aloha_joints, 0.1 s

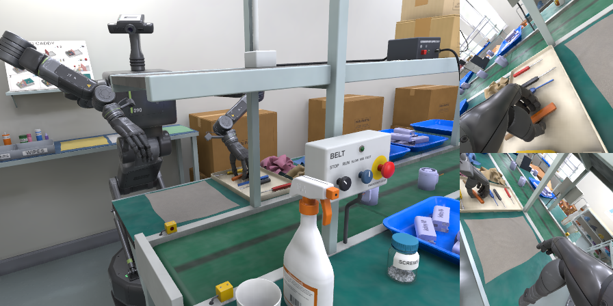R joints -40 137 35 130 61 -32 69, 419 -148 175, 0 0 -100, 86 50 0, 96, tips 15 -12 123, 21 106 124, 4 106 125, -13 107 122, -28 104 102. L joints 87 59 -114 123 28 -67 99, 438 254 19, 0 0 -100, -97 -23 -1, 30, tips 15 -24 124, 21 -69 125, 4 -69 125, -12 -68 122, -28 -71 109. Torso joints 246. Base. Camera 1483 -398 461, -83 48 -27, 51 86 -5
[1.517, 1.026, -1.992, 2.141, 0.488, -1.177, 1.723, 0.31, 0.015, -0.024, 0.124, 0.021, -0.069, 0.125, 0.004, -0.069, 0.125, -0.012, -0.068, 0.122, -0.028, -0.071, 0.109, -0.697, 2.388, 0.609, 2.274, 1.068, -0.560, 1.206, 1.00, 0.015, -0.012, 0.123, 0.021, 0.106, 0.124, 0.004, 0.106, 0.125, -0.013, 0.107, 0.122, -0.028, 0.104, 0.102, 0.246, 0.000, 0.000, 0.000]

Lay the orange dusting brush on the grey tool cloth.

[1.516, 1.026, -1.994, 2.139, 0.488, -1.177, 1.723, 0.24, 0.015, -0.027, 0.124, 0.021, -0.064, 0.125, 0.004, -0.065, 0.125, -0.012, -0.063, 0.122, -0.028, -0.065, 0.109, -0.697, 2.388, 0.609, 2.274, 1.069, -0.560, 1.206, 1.00, 0.015, -0.012, 0.123, 0.021, 0.106, 0.124, 0.004, 0.106, 0.125, -0.013, 0.107, 0.122, -0.028, 0.104, 0.102, 0.246, 0.000, 0.000, 0.000]
